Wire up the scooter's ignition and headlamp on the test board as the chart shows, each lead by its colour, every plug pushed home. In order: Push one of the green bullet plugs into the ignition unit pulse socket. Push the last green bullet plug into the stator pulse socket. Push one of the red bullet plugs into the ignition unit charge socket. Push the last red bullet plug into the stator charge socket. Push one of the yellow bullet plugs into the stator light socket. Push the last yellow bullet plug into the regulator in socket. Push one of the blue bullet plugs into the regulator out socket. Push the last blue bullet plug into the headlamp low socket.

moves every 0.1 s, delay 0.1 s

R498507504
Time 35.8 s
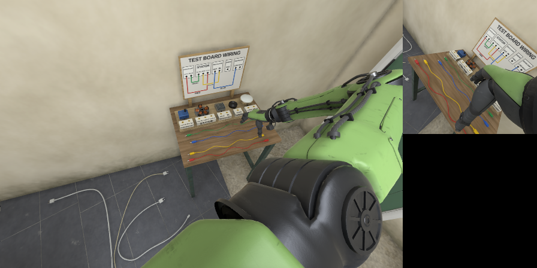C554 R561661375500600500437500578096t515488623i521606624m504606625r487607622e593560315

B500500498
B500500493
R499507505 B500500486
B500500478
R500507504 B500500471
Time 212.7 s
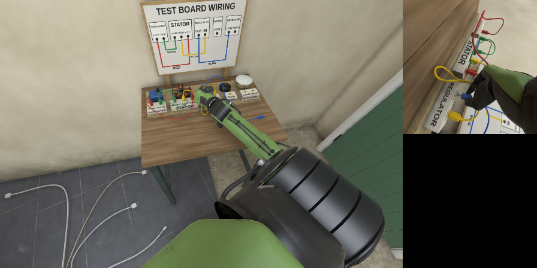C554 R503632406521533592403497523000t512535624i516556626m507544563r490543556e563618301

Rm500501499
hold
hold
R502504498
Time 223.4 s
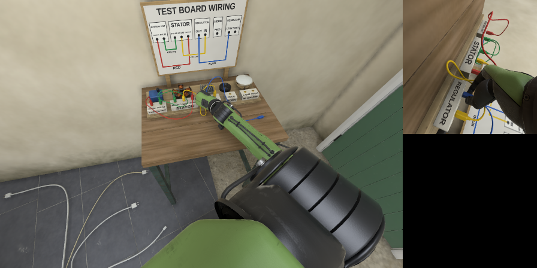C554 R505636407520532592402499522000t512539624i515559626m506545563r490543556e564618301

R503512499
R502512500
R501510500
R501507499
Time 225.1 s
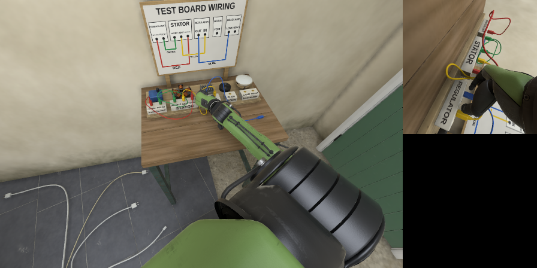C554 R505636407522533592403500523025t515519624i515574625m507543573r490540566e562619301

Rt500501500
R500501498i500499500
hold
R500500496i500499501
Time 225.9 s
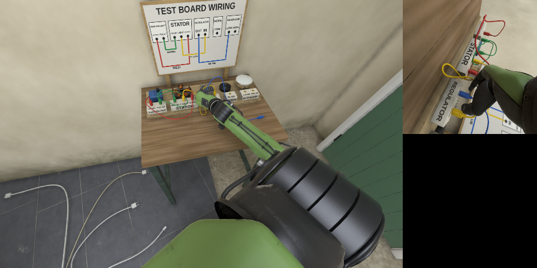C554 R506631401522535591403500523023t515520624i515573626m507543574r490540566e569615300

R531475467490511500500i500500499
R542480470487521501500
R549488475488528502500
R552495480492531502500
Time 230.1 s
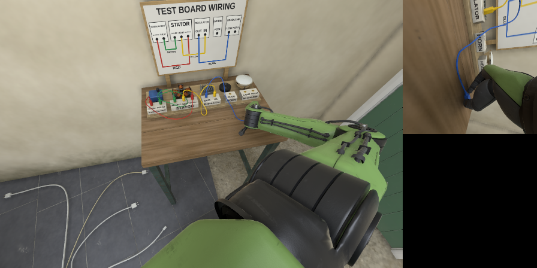C554 R569648384568570522469500595006t514533624i515565627m507544575r490540566e594587302

Rt500505500i501490499
Rt500505500i501489499
Rt500501499i501493498
Rt501507497i502489496m500500499r500500499
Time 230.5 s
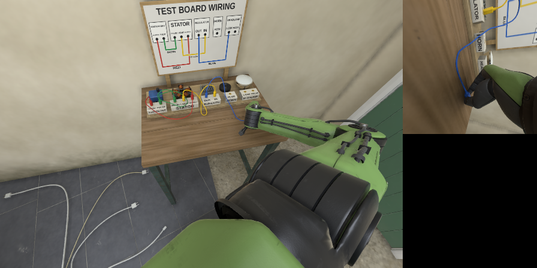C554 R569648384568570522469499595000t514537625i515560628m507544575r490540566e594587302

Rt502513495i503484494m500500497r500500497
Rt502516494i503481493
Rm500500497r500500497
Rt502514495m500500497r500500497
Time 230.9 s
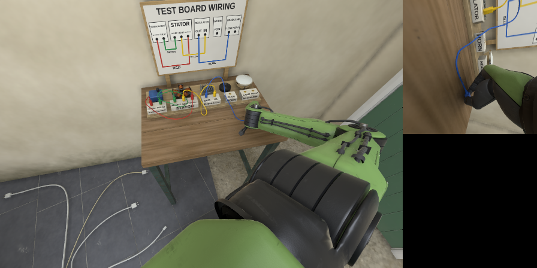C554 R569648384568570522469499595000t515538624i515560626m507544572r490540563e594587302

Rm500500497
Rt502514495m500500497r500500497
R497501499502502499500t502516494i504479492m500500497r500501497
R497489500505504499500m500500497
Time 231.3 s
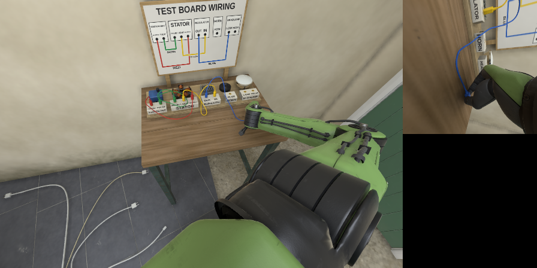C554 R569648383568570522469499595000t515538624i515559626m507544568r490540560e594587302

R495480504509508503500t502514496i503483494m500500497r500501497
R494479506513513509500t501508498i501488496m500500497r500501498
R493482508515517513500t501507498i500489496m500500497
R493484509515518514500t502509497m500501498r500501499
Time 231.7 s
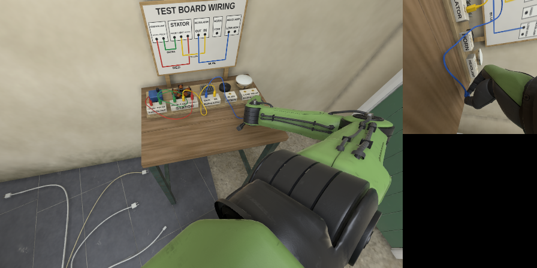C554 R569637385564573523487481597000t515537625i516559626m507544564r490542556e594580307

R493485511515517515500i501490497
R493486512516516516500i501491497
R493487513516515516500
R493488514515515517500
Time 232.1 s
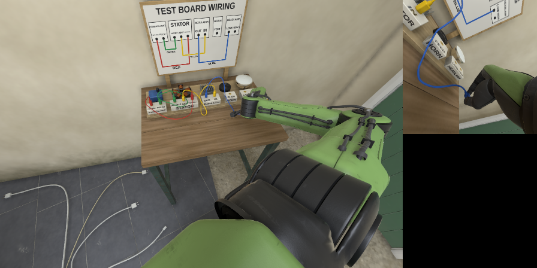C554 R567629390552582526516461591000t515536624i516558626m507545563r490543556e593580309

R492490515515514518500
R491491516515513519500
R492492516515512519500t502511497i502490497
R492494517515512519500t502510497
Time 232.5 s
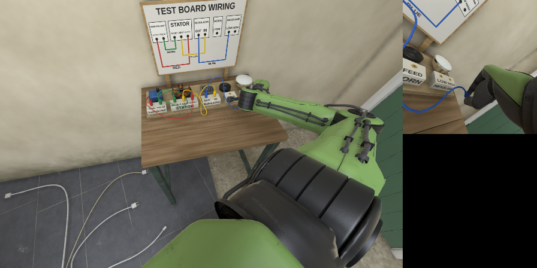C554 R564624395537587534541453578000t515536624i516558626m507545563r490543556e590583310

R492496518515511520500t502511497
R491498518514511521500t502510497i501490497
R491500518514510521500t502512496i501488496
R490502519513510522500t502510497i501490497
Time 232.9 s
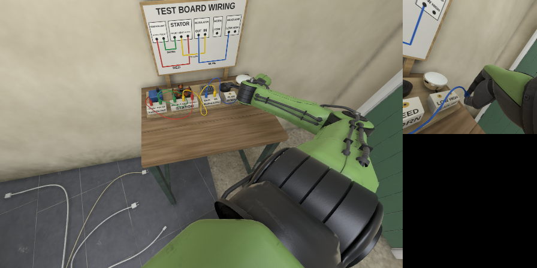C554 R561621402517587547567455559000t515537624i516559626m507545563r490543556e587587311

R491504519512510522500t502512496i502488496
R491507519512511522500t502510497i502490497
R492510517511510522500t502511496i502488496
R491512516510510521500t502513495i502486495
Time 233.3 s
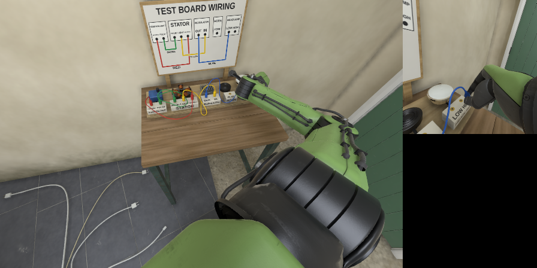C554 R558622410498580560586471542000t515537624i516559626m507545563r490543556e582593312

R492515516507508518500t502514495m500500499
R492519515505505515500t501509497i501491497r500501500
R494520512503502510500t502509497
R495518509501501506500
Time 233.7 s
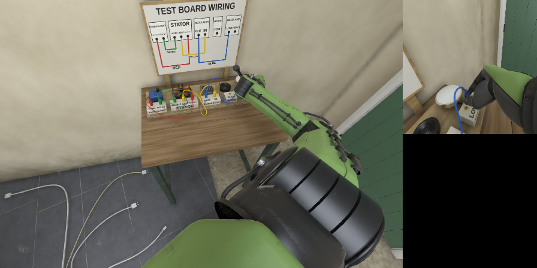C554 R556627416486572568595490531000t515537624i516559626m507545563r490543556e577598312

R496513506m500500501
hold
hold
hold
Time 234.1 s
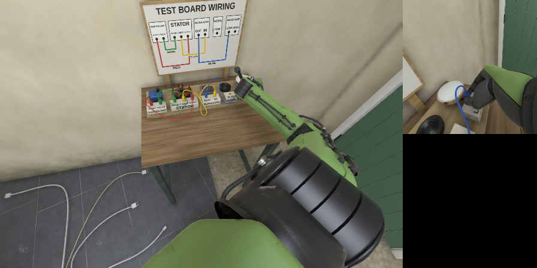C554 R555630418483572568595494531000t516537624i516559626m507545563r490544556e576600313

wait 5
R496503503
R496502503
R496503503
hold
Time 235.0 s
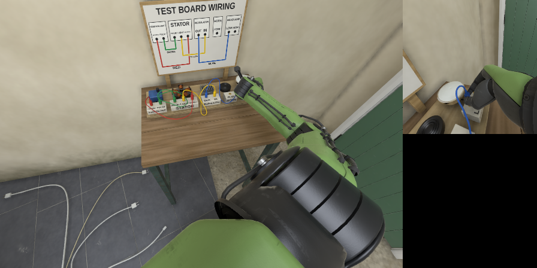C554 R555630418483572568595494531000t516537624i516559626m507545563r490544556e575599313

hold
R496505502501499500500
R497506501501497499500
R497506501t500509498r500499500
R497507501500498499500
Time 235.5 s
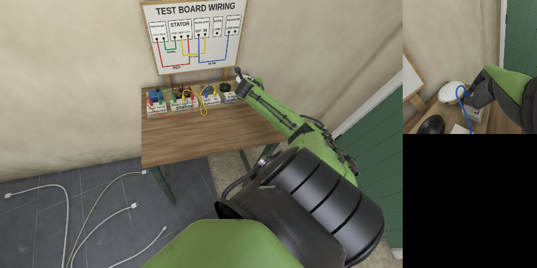C554 R556630418482571568594493533000t515537624i516559626m507545563r490543556e576599312

R496509502
R497509502500499500500
R497508502501499500500
R497507501501499500500
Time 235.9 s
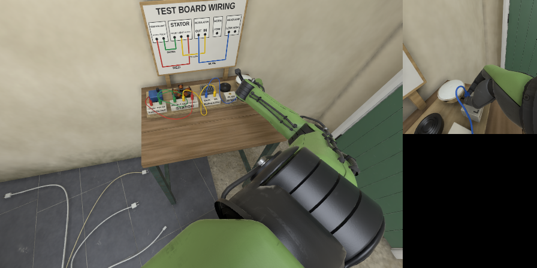C554 R556631418481571567593493535000t515537625i516559626m507545563r490543556e577599312

R496507501500499500500
hold
hold
hold
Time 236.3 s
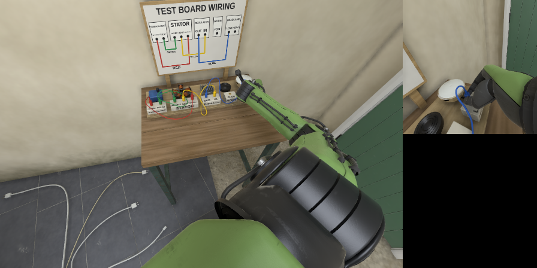C554 R555632418480571567593493536000t515537625i516559626m507545563r490543556e577599312

hold
R497505502499505502500t501513495i502486495
R496506502499509505500t502515494i503484494
R496509502t502517494i503483494
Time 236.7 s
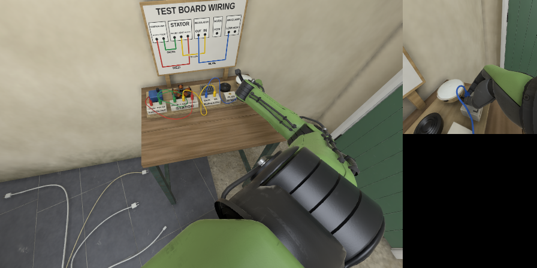C554 R555632418482571568595496530000t515537624i516559626m507545563r490543556e575601313

R496511502500501502500i503483494
R497512502500498500500t502519492i503480492m500500499
R496513502500497500500t503522491i504477490
R495515502500497500500t503525489i505474488r500501500
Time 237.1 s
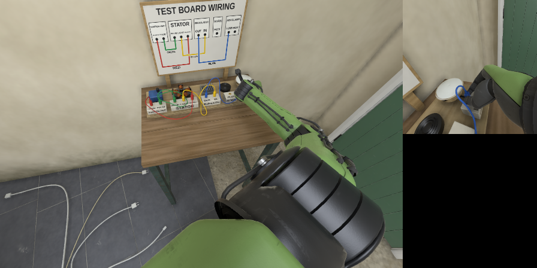C554 R555634418480571568595498530000t516538624i516559626m507545563r490543556e574601313

R495516502499497500500t503527488i506471486
R495516502t503529486i507468484
R496515503
R497512503
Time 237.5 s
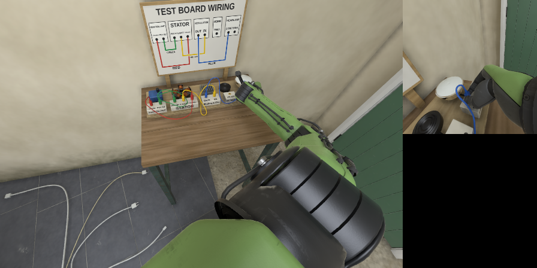C554 R555635419479571567594498533000t516539624i516559626m507545562r490544556e574602312

R498511503
R497509503499501500500
R496507502
hold
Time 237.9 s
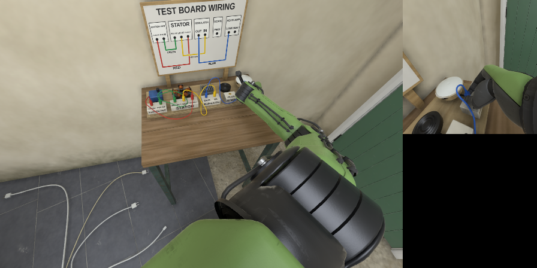C554 R556635419479571567595498532000t516539624i516559626m507545562r490544556e574602312

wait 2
Rt501515494i503483494
R496507502t500499500i500499500
R496507502500500500500t500498500i500501500
Rt500497500i500502500
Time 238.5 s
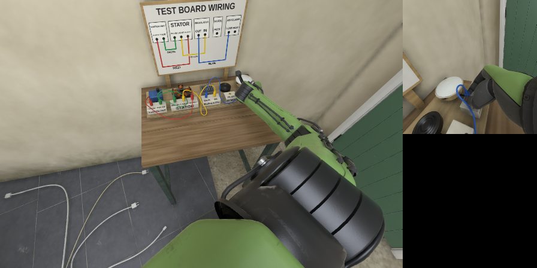C554 R555635418479571567595498531001t516537624i515561627m507545562r490544556e574601312

R496506502t500497500i500503499
R496503501t500492500i499507499m500500502r500499502
R497497498501501499500t499484500i499515499m500497504r500499505
R498491493502502498500i499511500m500500506r500499505
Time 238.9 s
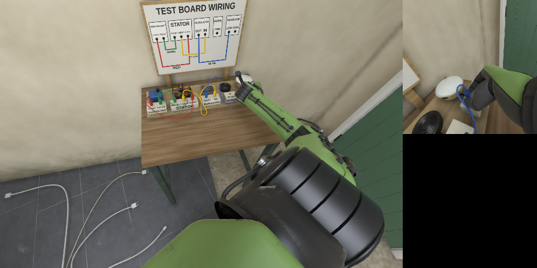C554 R556635418480571568595497531012t516529624i515569625m507544564r490543558e575601312

R498482485503502496500i500506500m499500506r500499505
R497475478503502494500m499500506r500499505
R494472468503502492500m500500505r500498504
R490473458503502491500m500499503r500499503
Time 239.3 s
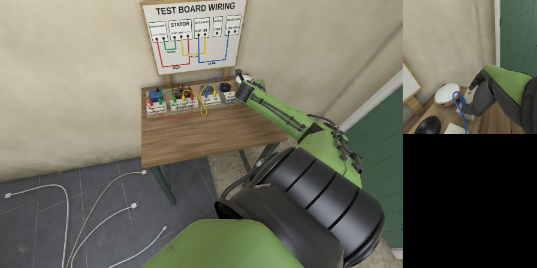C554 R556622406489569572595487527024t515520624i515575626m506544572r490541565e584593310

R484480452502501492500m500500502
R481488451501499493500
R480498455499497496500
R480505461498496498500m500500501
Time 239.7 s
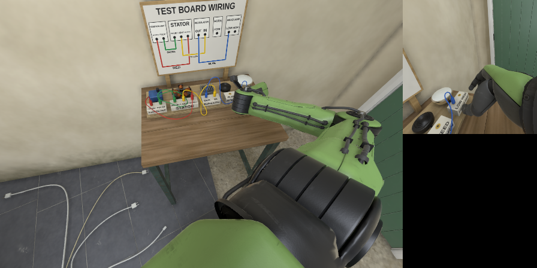C554 R551616389493568573593479529024t515520624i515575626m506543573r490541566e592581309

R481509468497496500500
R483510475497496501500
R486510482498497502500
R489510487498498502500
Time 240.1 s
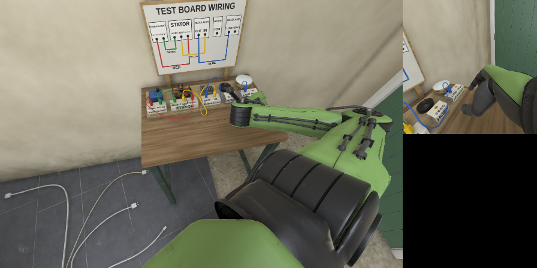C554 R546618377488571570592481534024t514520624i515575626m506543574r490541566e594579307

R492508493
hold
hold
hold
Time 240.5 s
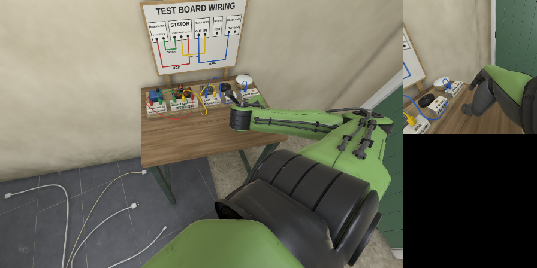C554 R545619376487571569592482535024t515520624i515575626m506543574r490541566e594580307

hold
hold
hold
hold
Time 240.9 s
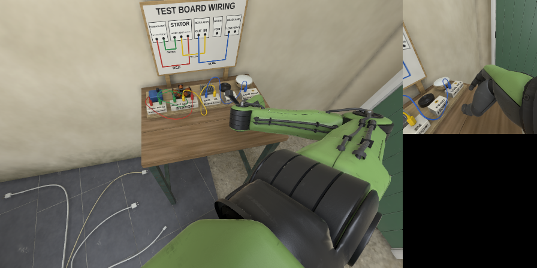C554 R545619376487571569592482535024t514520624i515575626m506543574r490541566e594580307

hold
hold
hold
hold
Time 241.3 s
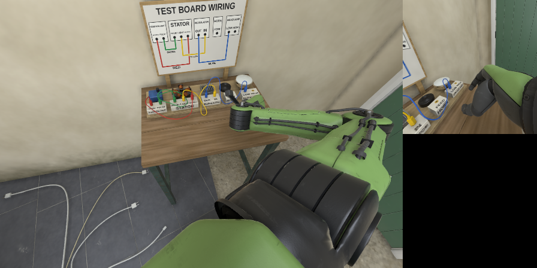C554 R545619376487571569592482535024t514520624i515575626m506543574r490541566e594580307

done
